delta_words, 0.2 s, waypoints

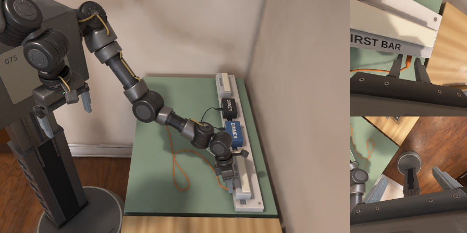R -264 559 569, 0 100 0, -63 0 -78, 110. L 242 1052 697, 25 92 -30, -1 -31 -95, 30. Base. Camera 1107, 1 69 72, 100 -2 0

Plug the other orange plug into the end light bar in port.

R right 0 L left 7 up 17 away 5 ccw 2 B500500500
